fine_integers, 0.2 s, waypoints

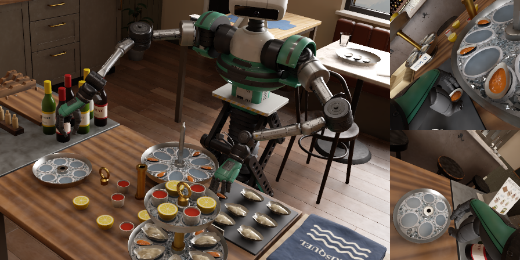R 658 -370 138, -1 0 -100, 87 -50 -1, 16, tips 15 31 124, 24 62 125, 7 62 125, -10 40 66, -21 39 60. L 434 184 23, 0 0 -100, -100 3 0, 34, tips 15 -23 124, 24 -71 125, 6 -71 125, -9 -40 66, -21 -39 59. Base. Camera 1738 945 1061, -73 -50 -46, -60 79 9
65844,-37015,13755,-27105,-15747,151,1605,1475,3138,12439,2361,6242,12525,684,6244,12540,-964,3983,6579,-2110,3894,5967,43390,18374,2259,-21846,22571,0,3360,1525,-2281,12429,2404,-7136,12531,622,-7147,12517,-947,-4039,6594,-2131,-3925,5938,0,0,0

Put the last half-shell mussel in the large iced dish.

65864,-36993,13738,-27103,-15745,154,1620,1512,3144,12442,2445,6250,12519,679,6213,12538,-970,4000,6554,-2129,3940,5931,43356,18426,2315,-21852,22564,9,3454,1525,-2194,12427,2402,-7143,12531,620,-7152,12514,-948,-4042,6607,-2109,-3924,5921,-2,-10,-2
